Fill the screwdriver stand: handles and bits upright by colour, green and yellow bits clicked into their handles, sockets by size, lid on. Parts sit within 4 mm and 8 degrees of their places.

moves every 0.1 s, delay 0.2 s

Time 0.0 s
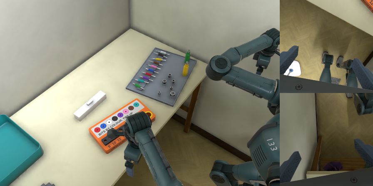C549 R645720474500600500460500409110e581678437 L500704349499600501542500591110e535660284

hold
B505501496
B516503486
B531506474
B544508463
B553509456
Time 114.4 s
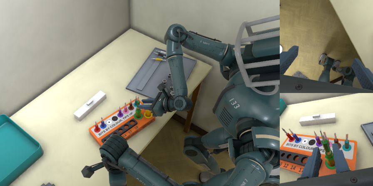C549 R504729431422550539545500590026e540666476 L485704329499600500487500599110e548664291

R511492543493497485500
R502500550493497483500
R497505551492497483500
R497507551492497483500
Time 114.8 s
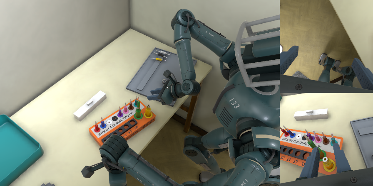C549 R513722441430564532542499591029e550656492 L485704329499600500487500599110e548664291

R497509551493497483500e549515550
R497510552493497483500e544517537
R498510551494496483500e539517529
R499512551494496483500e532516521
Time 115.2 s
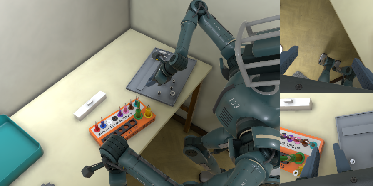C549 R512725464448583521537500593029e570662519 L485704329499600500487500599110e548664291

R501512551494496483500e524514514
R502513551495496483500e517512510
R505514551495496482500e509510506
R507514551495497482500e503508503
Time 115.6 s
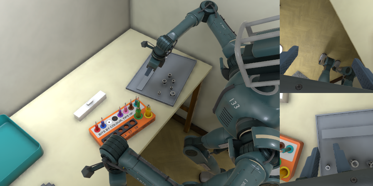C549 R511730486470595509532501595029e585669529 L485704329499600500487500599110e548664291

R509514551495497483500
R511515551496496482500
R514516550496496482500
R517516548496496482500
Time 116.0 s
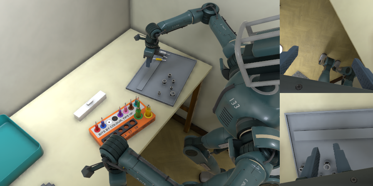C549 R514736508496600500528501596029e587673531 L485704329499600500487500599110e548664291

R521517547496496482500
R523519544496496482500
R524520537497497482500
R523520528498497483500
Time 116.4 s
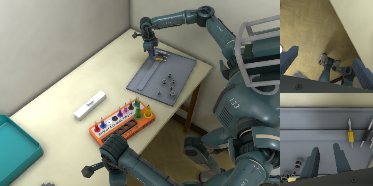C549 R521743530524597493522501597029e582677530 L485704329499600500487500599110e548664291

R515517516498497487500
R506513506499498492500
R502507501500499496500
hold
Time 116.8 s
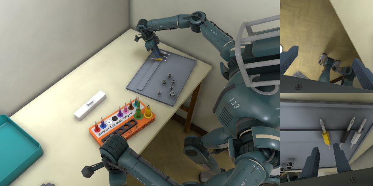C549 R530752542547588490518501598029e574683526 L485704329499600500487500599110e548664291

hold
hold
R499505500
R499511500501501500500
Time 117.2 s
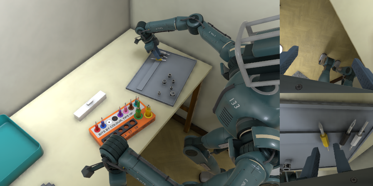C549 R531753542550586491517501598029e572684525 L485704329499600500487500599110e548664291

R499514500
R500512500500501500500
R500507500
hold
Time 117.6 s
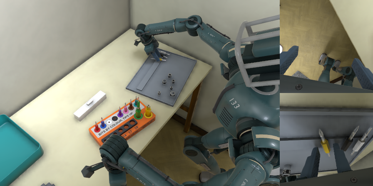C549 R530758542550586491518500598029e570686524 L485704329499600500487500599110e548664291

hold
R500499500500500501472
hold
R500500500
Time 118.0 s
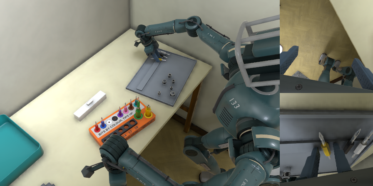C549 R530759542550586490519500598029e570687524 L485704329499600500487500599110e548664291

hold
hold
hold
hold
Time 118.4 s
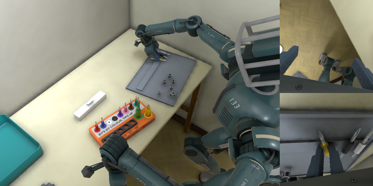C549 R530759542549586490519500598013e571687524 L485704329499600500487500599110e548664291

hold
R500495500e498495499
R499489499
R494482490501500503500
R489478480502501506500
R484476469502501511500
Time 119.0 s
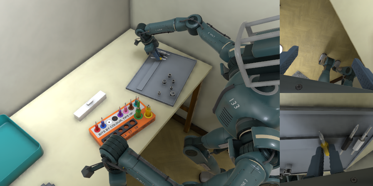C549 R530756542549587491519500598013e571685524 L485704329499600500487500599110e548664291

R481478461503501516500
R482480457504502519500
R483482455503502519500
R484483454503502519500
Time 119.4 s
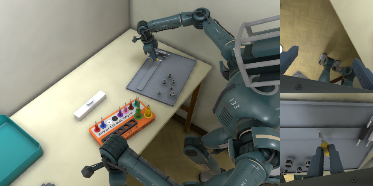C549 R523746527531595494520499598013e578678528 L485704329499600500487500599110e548664291

R485484454504502518500e512490503
R488484453504502518500
R489484452504502518500
R490484453504502519500
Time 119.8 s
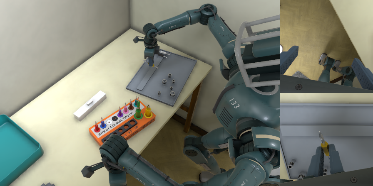C549 R516739507503600500523499597013e585674530 L485704329499600500487500599110e548664291

R491485453504501519500
R493485452504501518500e490486493
R495485452505502518500e483484489
R496486452505502518500e477485485
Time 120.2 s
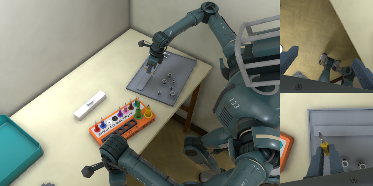C549 R512732487475597507525500597013e585671530 L485704329499600500487500599110e548664291

R497487452505502518500e471485480
R498487452505502518500e466483473
R500487452505502519500e462482466
R501488452505502519500e458483457
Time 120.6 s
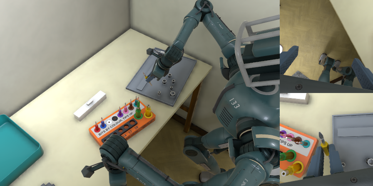C549 R511726465450585516528499596013e575664523 L485704329499600500487500599110e548664291

R503490453505502518500e457486449
R503495458506502517500e459492444
R503499465506502517500e464498444
R502505479504502513500e475503459
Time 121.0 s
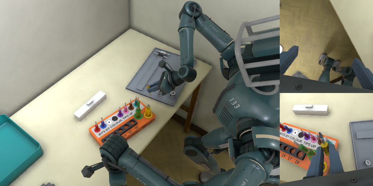C549 R512721445429566524531499595013e558657505 L485704329499600500487500599110e548664291

R501508493502501509500
R500506500
hold
R500500500
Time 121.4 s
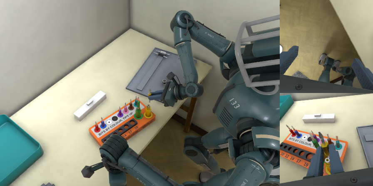C549 R513723437419551528533500594013e546657486 L485704329499600500487500599110e548664291

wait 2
R499500498501500501500
R498500496
R497501495
R498502496
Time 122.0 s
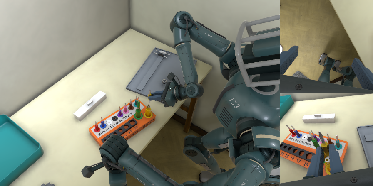C549 R512723437419551528533500594013e546658485 L485704329499600500487500599110e548664291

R499503498
R499504499
R500505500
R500506500
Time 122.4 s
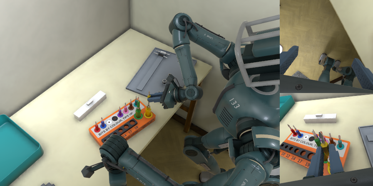C549 R512724435419550529533499594013e545659484 L485704329499600500487500599110e548664291

R500506500
R500505500
R500505500
R500505500
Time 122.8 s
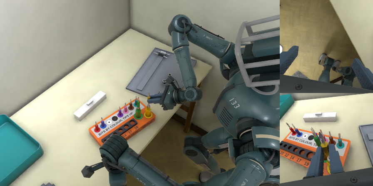C549 R511726435419550529533499594013e544660483 L485704329499600500487500599110e548664291

R501505500
R501506500
R500506500
R499506500
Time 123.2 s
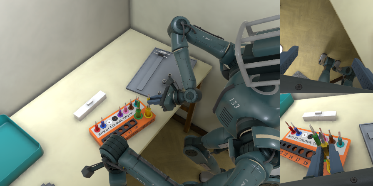C549 R511728435418550529533499594013e543662482 L485704329499600500487500599110e548664291

R500506500
R501506500
R500507500
R500508500
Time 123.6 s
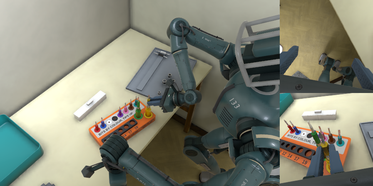C549 R511730435418550529533499594013e542663482 L485704329499600500487500599110e548664291

R500507500
R500507500e499501497
R500508500
R499500500500500500500
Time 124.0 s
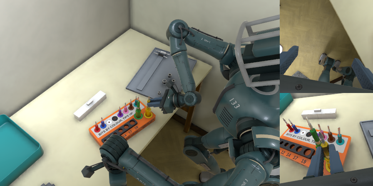C549 R511732435418550529533499594013e542665481 L485704329499600500487500599110e548664291

R500500501499500498500
R499501501
R500501500500500500500
hold
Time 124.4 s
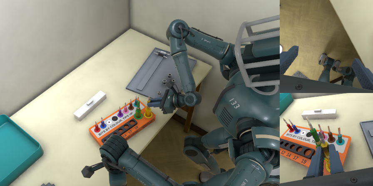C549 R511732435418550529533500594013e542664481 L485704329499600500487500599110e548664291

hold
R500500500500500499500
R500499500500500499513
hold
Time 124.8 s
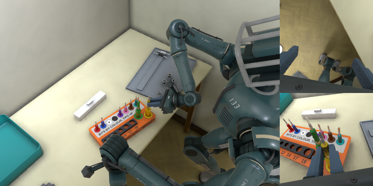C549 R512732435418549529533500594013e542664481 L485704329499600500487500599110e548664291

hold
hold
hold
hold
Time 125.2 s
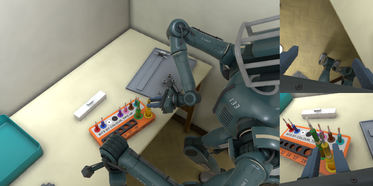C549 R512732435418550529533499594026e542664481 L485704329499600500487500599110e548664291

R507496498
R514489495
R518478493e503485494
R518468494e510469493
R512458498e521455499
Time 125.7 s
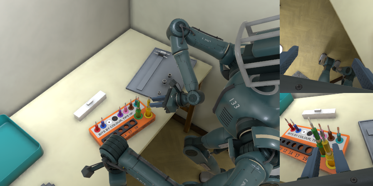C549 R516729434419550529533499594026e542663480 L485704329499600500487500599110e548664291

R504453503499500499500e530453512
R502456515498500495500e536466536
R504464528497500490500
R506477540496500487500
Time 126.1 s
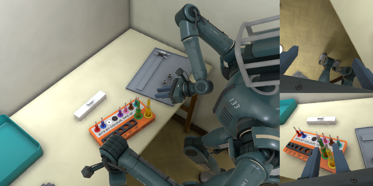C549 R520710434419552528533500594026e550646481 L485704329499600500487500599110e548664291

R508487546495500485500
R508494546495499485500
R507496543496499486500
R506497534497500489500
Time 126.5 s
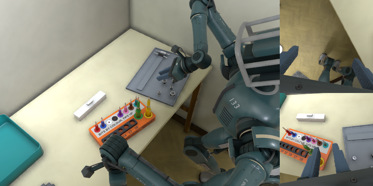C549 R523701451432569524532500595026e569646508 L485704329499600500487500599110e548664291

R504498522498501492500
R502499511
R500500503500500499500
R500500500
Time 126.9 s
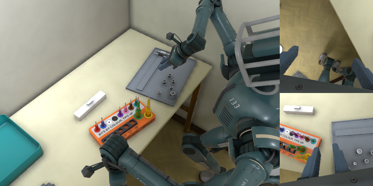C549 R525700464443580520532499595026e583655523 L485704329499600500487500599110e548664291

hold
B501501499
B508505494
B520512484
B533520473
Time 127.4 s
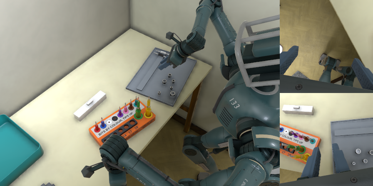C549 R525700464443580520532499595026e584655524 L484704329499600500487500599110e547664291

B542525466
B546527463
B544526465
B536522470
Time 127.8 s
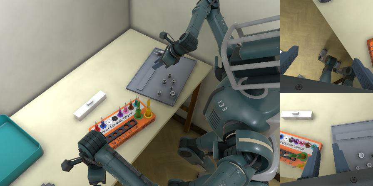C549 R516700465444580524538499592026e579655520 L466704333499600500495500600110e526664291

B524515480
B511506491
hold
hold
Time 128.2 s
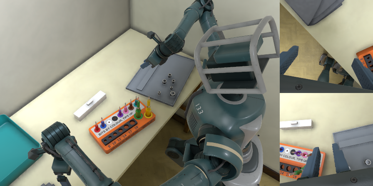C549 R505700467447580529547499588026e573655516 L443704340500600500504500600110e499664292

hold
hold
hold
hold
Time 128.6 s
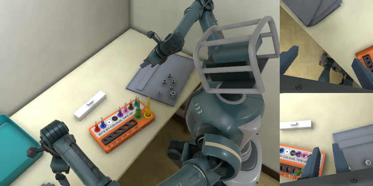C549 R505700467447580529547499588026e573655516 L443704341499600500504500600110e499664293

R502501505499500498494
R504504511497500495500
R508508521495500492500
R512513531494500489500
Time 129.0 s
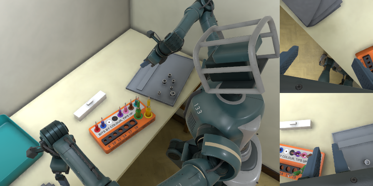C549 R505700469449581528547499588020e573656516 L443704340499600500504500600110e499664292

R514517539494500488500
R515520542494499487500
R516522543493499487500
R516522544494500488500
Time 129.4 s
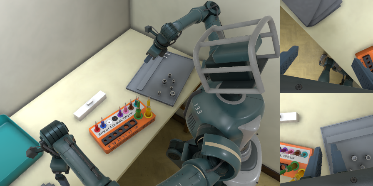C549 R510706483463591520546499589020e584666522 L443704341499600500504500600110e499664292

R516522544494500487500
R516522544494500487500
R516522543494500487500
R516522543494499487500
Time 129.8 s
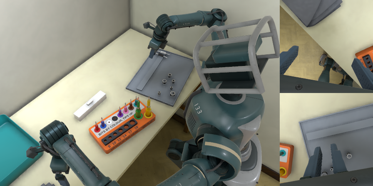C549 R517716502481598510546500589020e595677524 L443704341499600500504500600110e499664292

R516523543494499488500
R516523543494500488500e498501500
R516523543494500487500e494496500
R515522543494500487500
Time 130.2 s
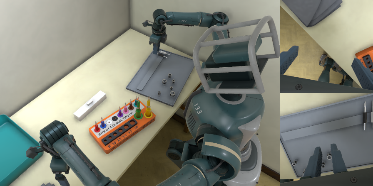C549 R524726521500600500545500589020e599681524 L443704341499600500504500600110e499664292

R515523542494499487500
R516524542494499487500
R516525541494500487500
R514526540495500488500
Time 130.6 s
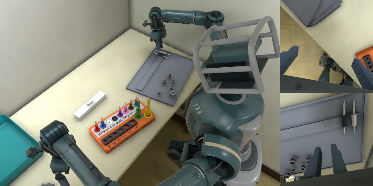C549 R531736540520597490544501590020e594680525 L443704340499600500504500600110e499664292

R512526535495499488500
R510525527495499488500
R506520515496499490500
R502514505497500493500
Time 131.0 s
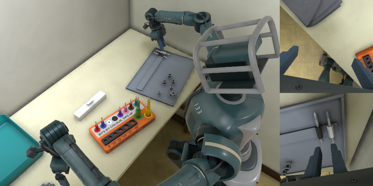C549 R537747556537591481544501590020e579681524 L443704341499600500504500600110e499664292

R500507500499500497500
hold
R500500500
R500500500
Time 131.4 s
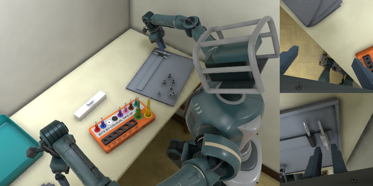C549 R538752558545586478544500590020e568686522 L443704341499600500504500600110e499664292

R500501500
R500507500500501500500
R500513500
R499515500500501500500
R500513500
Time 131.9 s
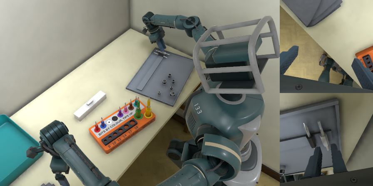C549 R538754558545587478545500590020e568686522 L443704340499600500504500600110e499664292

R500508500
hold
hold
R500500500500500500481
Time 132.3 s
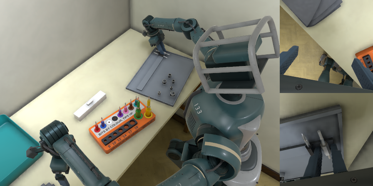C549 R538759558545587477545500589020e566689521 L443704341499600500504500600110e499664292

hold
hold
hold
hold
